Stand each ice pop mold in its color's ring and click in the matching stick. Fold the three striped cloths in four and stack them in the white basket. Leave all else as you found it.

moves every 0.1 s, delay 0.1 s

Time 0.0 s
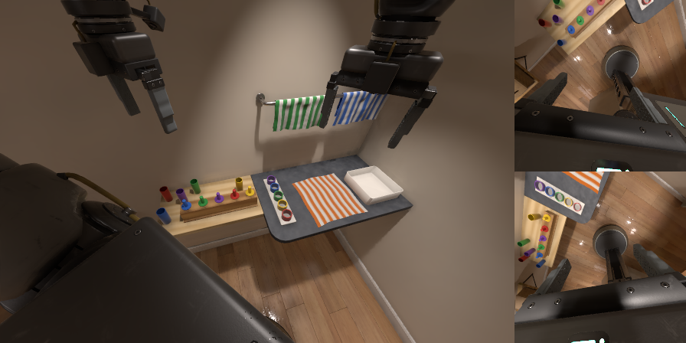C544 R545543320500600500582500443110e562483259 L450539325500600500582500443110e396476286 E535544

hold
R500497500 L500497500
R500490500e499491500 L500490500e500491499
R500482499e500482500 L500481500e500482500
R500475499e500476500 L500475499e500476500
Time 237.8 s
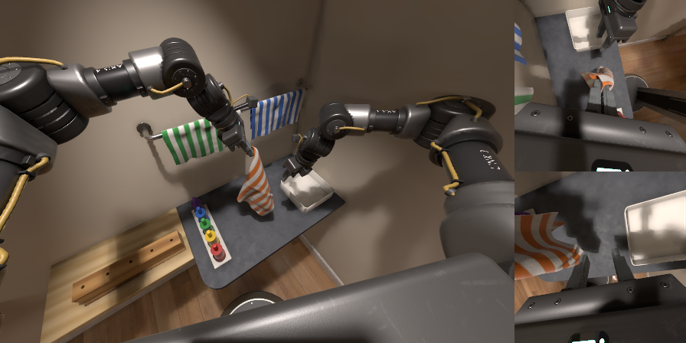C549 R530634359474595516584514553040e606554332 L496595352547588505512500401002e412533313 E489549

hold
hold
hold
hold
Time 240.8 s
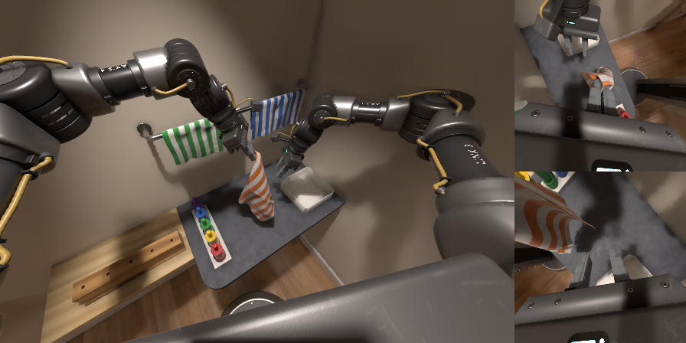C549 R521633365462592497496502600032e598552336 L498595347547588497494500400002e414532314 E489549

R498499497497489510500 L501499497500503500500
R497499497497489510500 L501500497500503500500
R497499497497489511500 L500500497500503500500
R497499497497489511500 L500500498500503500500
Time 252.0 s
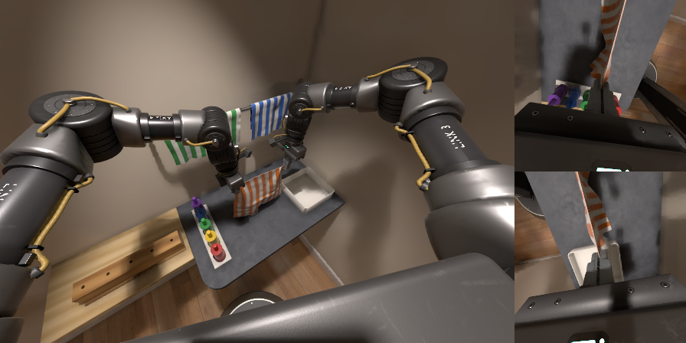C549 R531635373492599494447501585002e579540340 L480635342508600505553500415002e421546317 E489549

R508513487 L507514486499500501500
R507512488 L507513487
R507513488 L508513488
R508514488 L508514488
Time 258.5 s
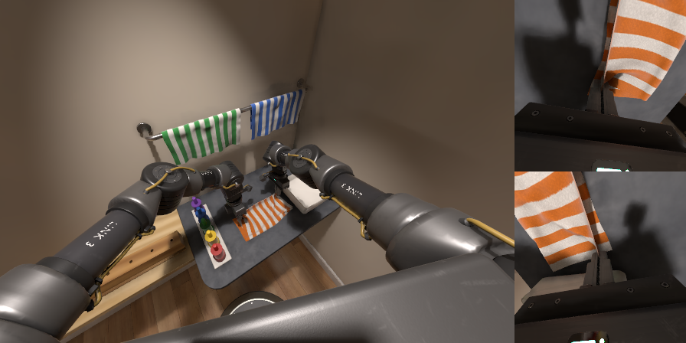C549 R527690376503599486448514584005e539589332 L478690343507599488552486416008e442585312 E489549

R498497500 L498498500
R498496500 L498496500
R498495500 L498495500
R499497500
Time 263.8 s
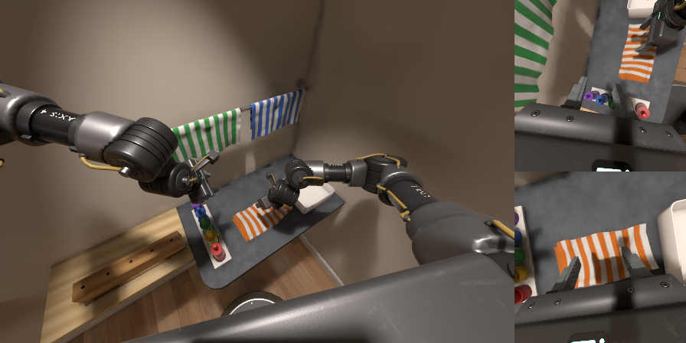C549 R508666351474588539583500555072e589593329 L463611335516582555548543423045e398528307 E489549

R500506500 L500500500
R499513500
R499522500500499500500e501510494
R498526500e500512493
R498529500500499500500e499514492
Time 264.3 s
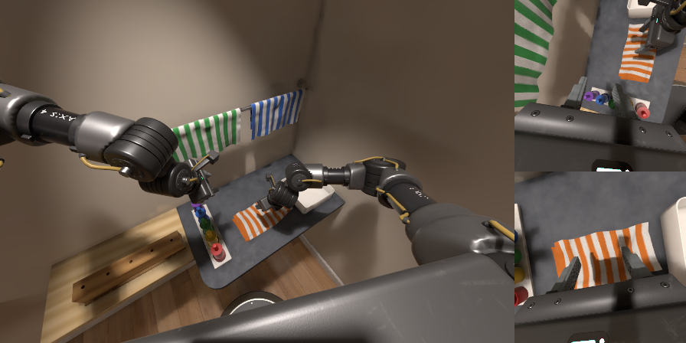C549 R508670351474588539583500556072e589596328 L463611335516582555548543423045e398528308 E489549

R497529500500499500500e498515492
R497530499e498514492
R498528499501499500500
R499523499
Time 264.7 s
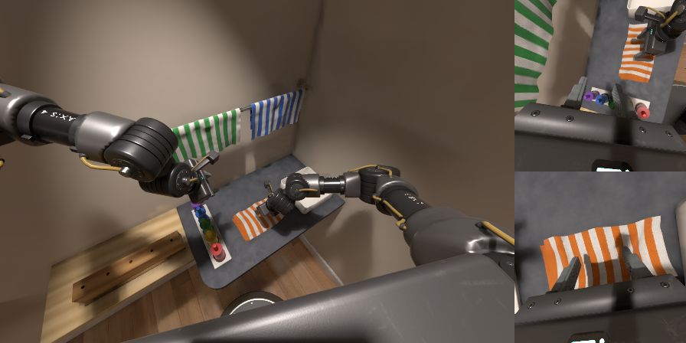C549 R507682351474588538582500557072e588601325 L463611335516582555548543423045e398528307 E489549

R500516500
R500509500
hold
hold
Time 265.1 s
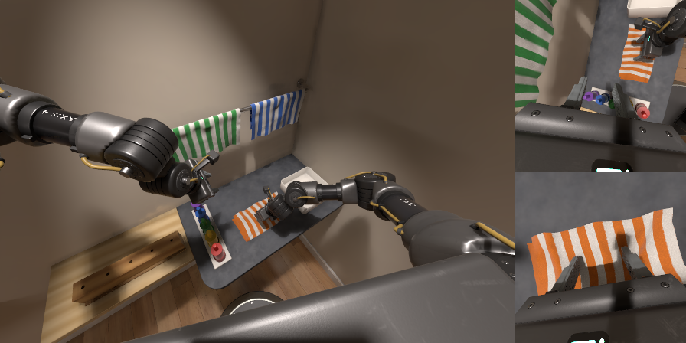C549 R507689351473588539582500557072e587605323 L463612335516582555548543423045e398528308 E489549

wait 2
R500501500
R500503500
R500504500
R500504500
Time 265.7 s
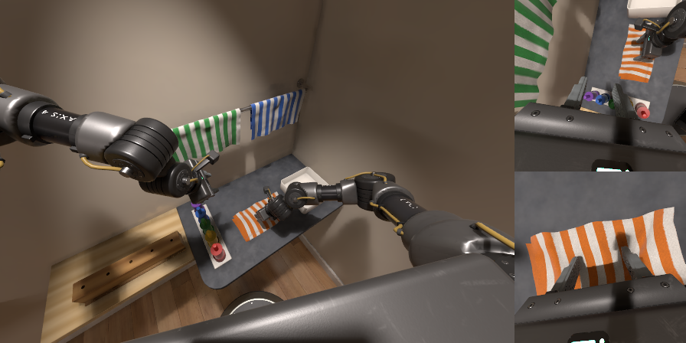C549 R507690351473588539582500557072e587605322 L463612335516582555548543423045e398528308 E489549

R500503499
R500503499
R500503500
R500504500
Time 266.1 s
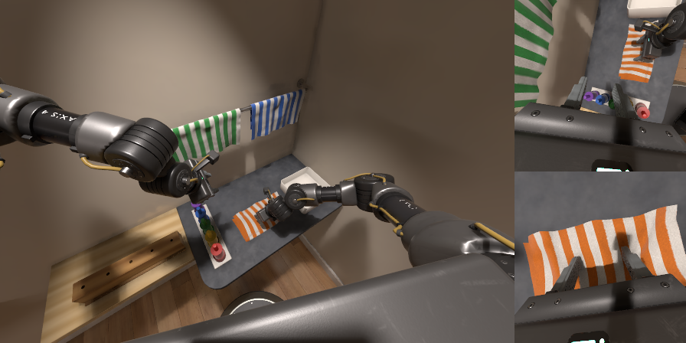C549 R506691351473588539582500557072e586606322 L463612335516582555548543423045e398528308 E489549

hold
hold
R500503500
hold
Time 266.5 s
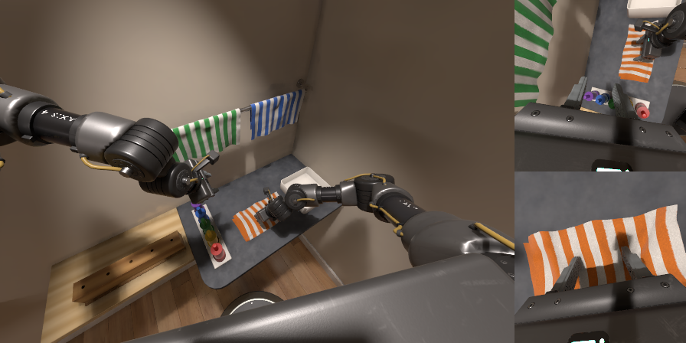C549 R506691351473588539582500557072e586606322 L463612335516582555548543423045e398528308 E489549

hold
R501503500499500500495
hold
hold
R500503500
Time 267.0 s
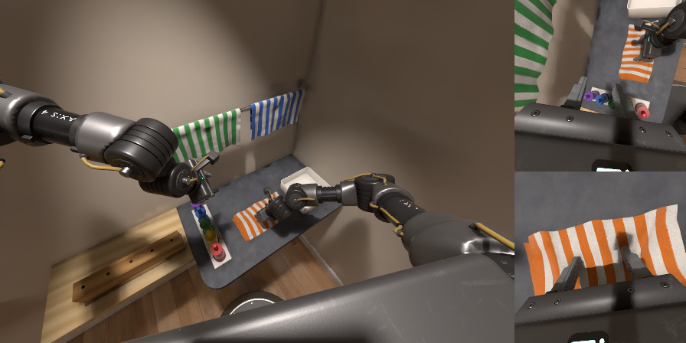C549 R507691351473588539582500557069e587606322 L463612335516582555548543423045e398528308 E489549

R500503500500500500495
hold
R500503500500500500497
hold
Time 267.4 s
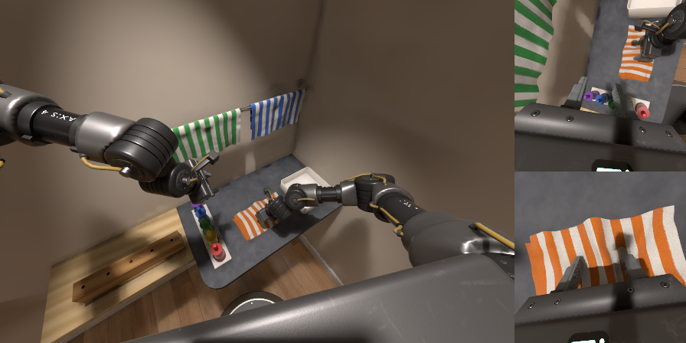C549 R507691351473588539582500557062e587606322 L463612335516582555548543423045e398528308 E489549

hold
R500503500499500499497
hold
hold
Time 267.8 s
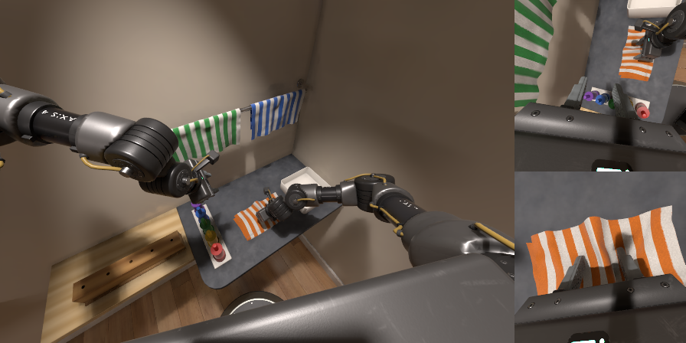C549 R506691351473588539582500557057e587606322 L463612335516582555548543423045e398528308 E489549

R501503500500500500500
hold
hold
hold
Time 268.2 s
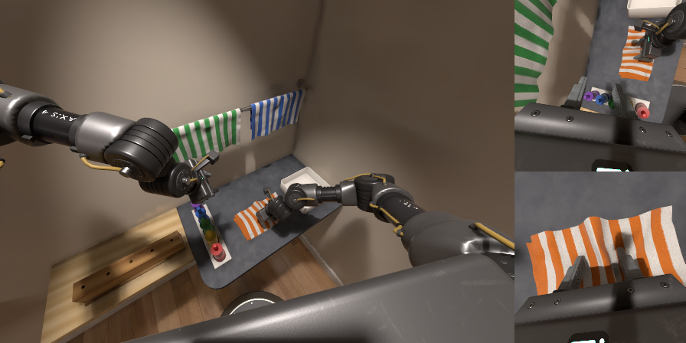C549 R506691351473588539582500557057e587606322 L463612335516582555548543423045e398528308 E489549

R501503500500500500495
hold
hold
hold
R500503500499500499497
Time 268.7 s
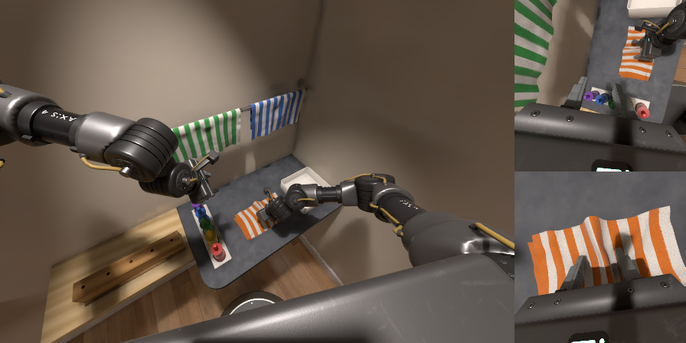C549 R507691351473588539582500557052e587606322 L463612335516582555548543423045e398528308 E489549

hold
R500503500500500500497
R500503500500500500500
hold
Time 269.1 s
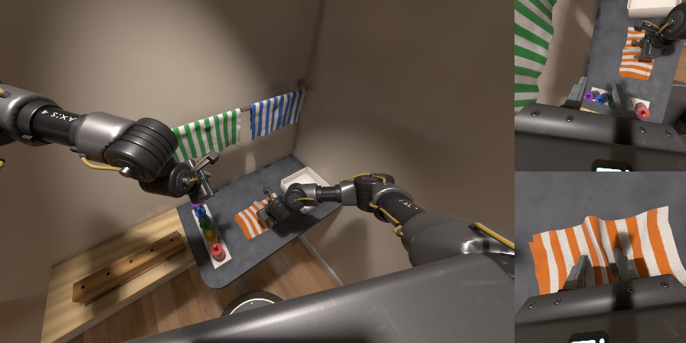C549 R506691351473588539582500557046e587606322 L463612335516582555548543423045e398528308 E489549

hold
R501503500500500500495
hold
hold
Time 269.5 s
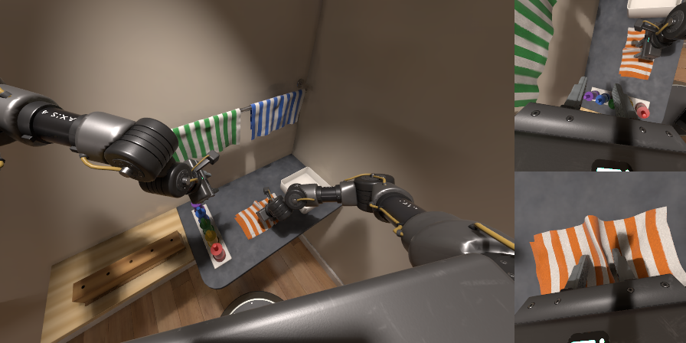C549 R506691351473588539582500557042e587606322 L463612335516582555548543423045e398528308 E489549

hold
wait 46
R501503500499500499495
hold
R501503500499500499495
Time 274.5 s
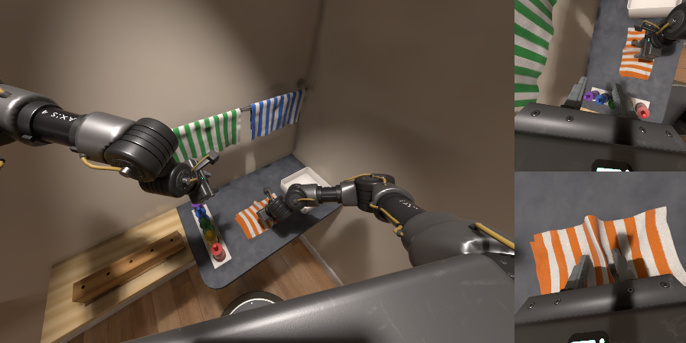C549 R506691351473588539582500557042e587606322 L463612335516582555548543423045e398528308 E489549

R501503500500500500500
R501503500500500500497
hold
hold
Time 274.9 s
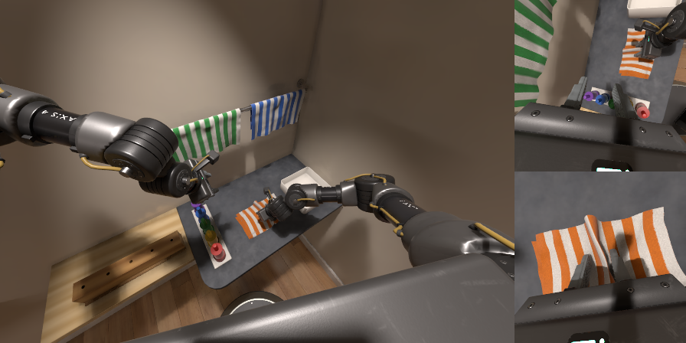C549 R506691351473588539582500557034e587606322 L463612335516582555548543423045e398528308 E489549

R500503500500500499497
hold
R501503500499500500500
hold
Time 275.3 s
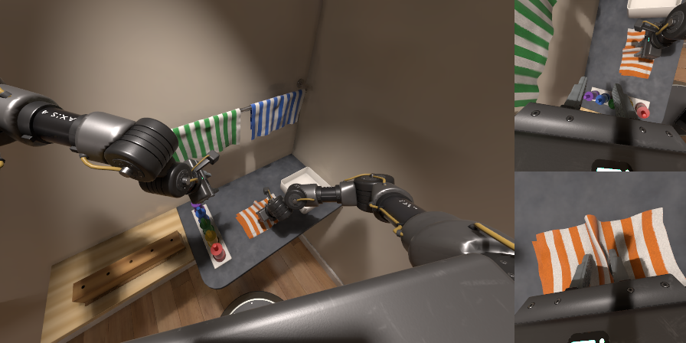C549 R506691351473588539582500557031e586606322 L463612335516582555548543423045e398528308 E489549

R501503500500500500495
hold
hold
hold
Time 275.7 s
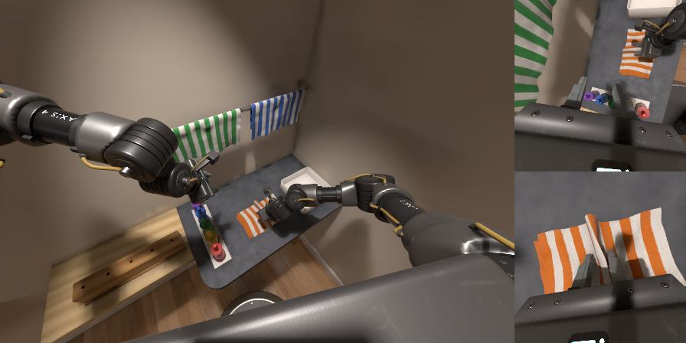C549 R507691351473588539582500557026e587606322 L463612335516582555548543423045e398528308 E489549

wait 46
R500503499499500499495
hold
hold
R501503500500500500497
hold
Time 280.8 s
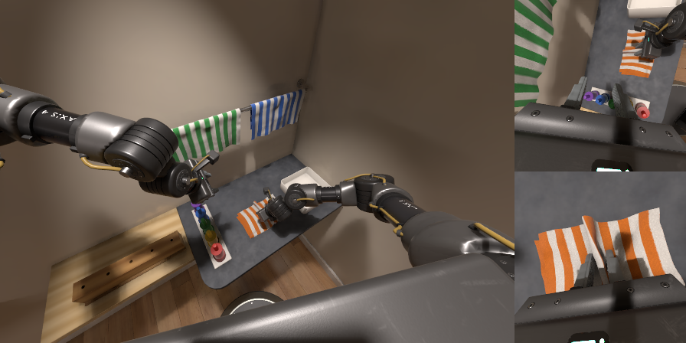C549 R506691351473588539582500557021e587606322 L463612335516582555548543423045e398528308 E489549

hold
hold
R501503500499500500497
hold
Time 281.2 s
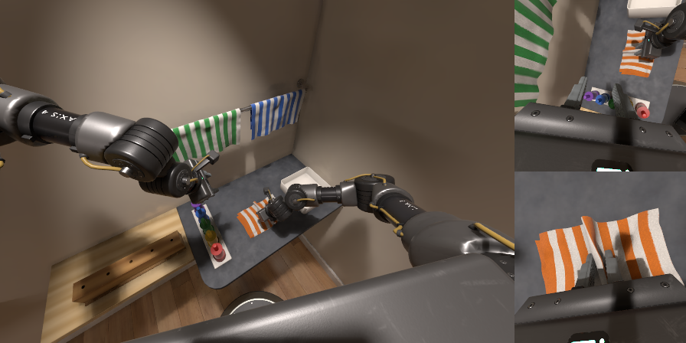C549 R506691351473588539582500557019e587606322 L463612335516582555548543423045e398528308 E489549

hold
hold
R501504500500500499495
hold
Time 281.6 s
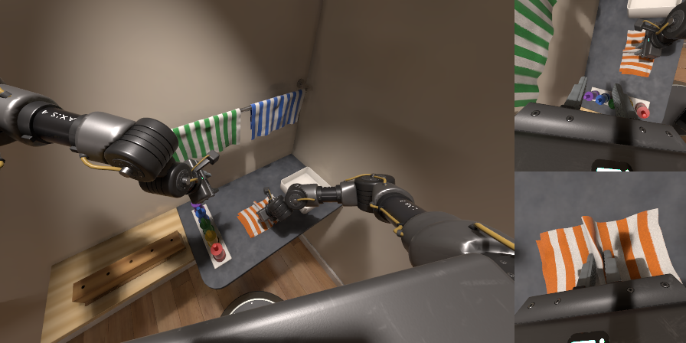C549 R506691351473588539582501557011e587606322 L463612335516582555548543423045e398528308 E489549

R501504500500500500497
hold
R500504500499500500497
hold
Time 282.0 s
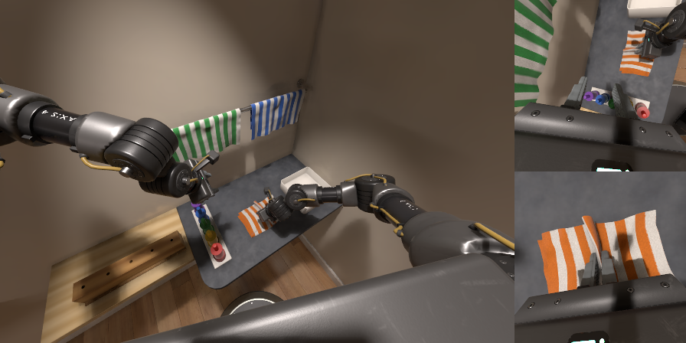C549 R507691352473588539582500557005e587606322 L463612335516582555548543423045e398528308 E489549

hold
hold
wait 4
R500499499
R501494500
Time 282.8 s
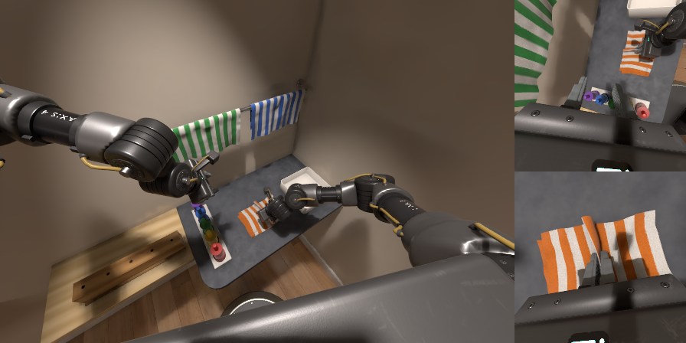C549 R507691352473588539582500557005e587606322 L463612335516582555548543423045e398528308 E489549

R501486501
R501481501500499499500
R501478501e502488508
R503478501e502487508
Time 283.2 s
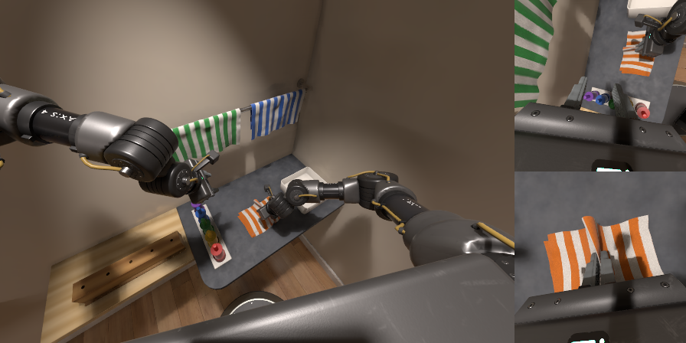C549 R507686351473588538582500558004e588604322 L463612335516582555548543423045e398528307 E489549

R504479502
R504480502
R504480503
R505479503
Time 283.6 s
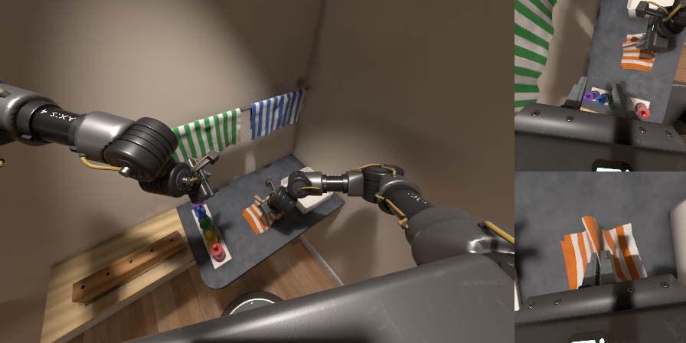C549 R508677352473588538582500558004e590599325 L463611335516582555548543423045e398528307 E489549

R506479503
R506479504
R507481504
R507481504
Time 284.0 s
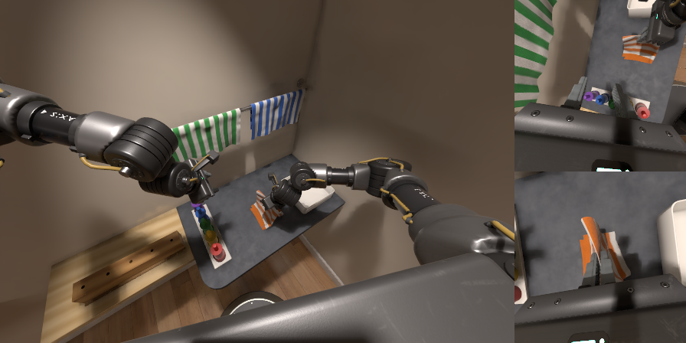C549 R511669353473588538582500558004e592595327 L463611335516582555548543423045e398528308 E489549

R509481504
R509481504e506484505
R510482506500500499500
R511483506501500498500
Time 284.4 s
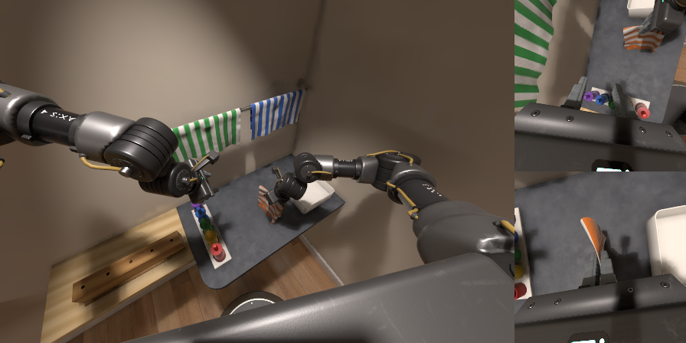C549 R514661355473588538582500558004e595590328 L463611335516582555548543423045e398528307 E489549

R512484507501500498500 L500500500
R512483507501500498500
R513484507
R513485507501500498500
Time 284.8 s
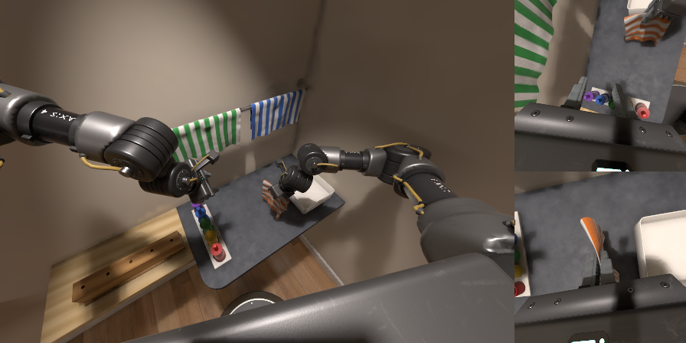C549 R519655358476589540582497558004e597584330 L463611335516582555548543423045e398528307 E489549

R510488506
R507491504
R503495503
R501498501
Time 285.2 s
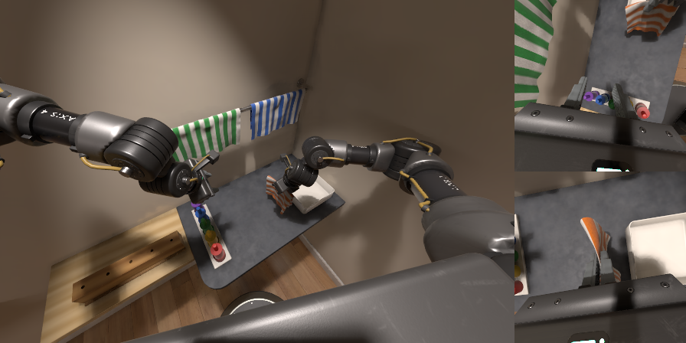C549 R523650360477589540582495558004e600580330 L463611335516582555548543423045e398528308 E489549

hold
hold
hold
hold
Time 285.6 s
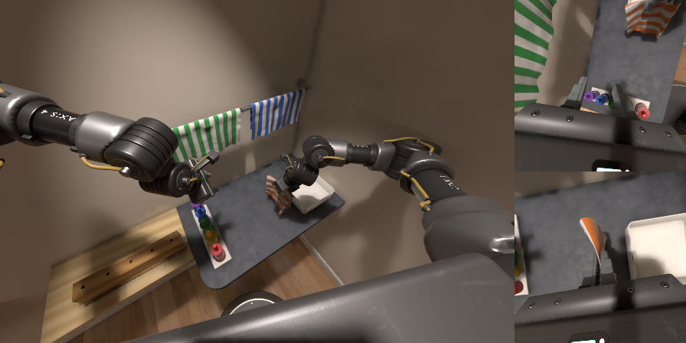C549 R523650360477589540582495558004e600580330 L463611335516582555548543423045e398528307 E489549

hold
hold
hold
hold
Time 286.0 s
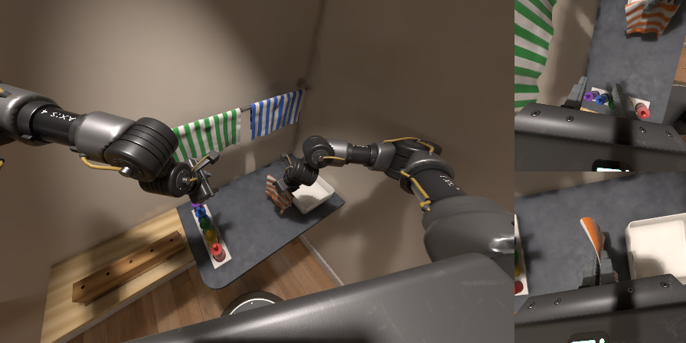C549 R523650360477589540582495558004e600580330 L463611335516582555548543423045e398528307 E489549

hold
hold
hold
hold
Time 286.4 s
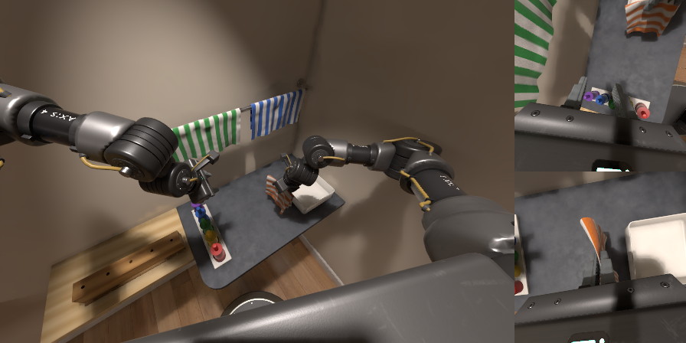C549 R523650360477589540582495558004e600580330 L463611335516582555548543423045e398528307 E489549

hold
hold
hold
hold
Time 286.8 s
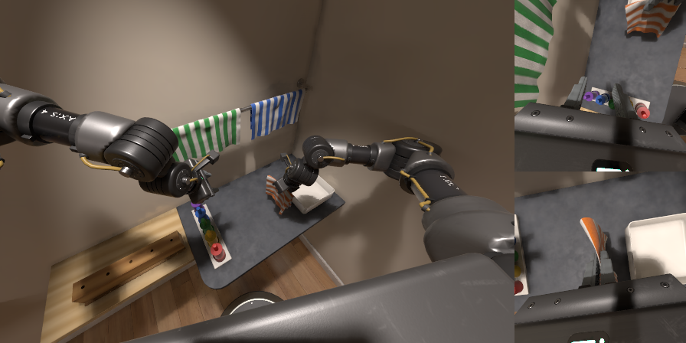C549 R523650360477589540582495558004e600580330 L463611335516582555548543423045e398528307 E489549

hold
hold
hold
R504501502500500499500
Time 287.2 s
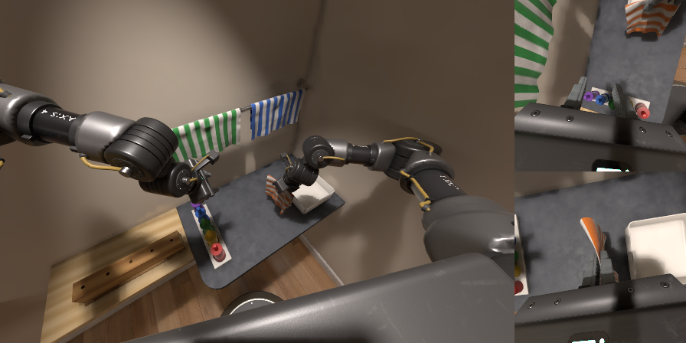C549 R523650360477589540582495558004e600580330 L463611335516582555548543423045e398528307 E489549

R508502504501500499500
R512504507
R515505509501500499500
R516505511
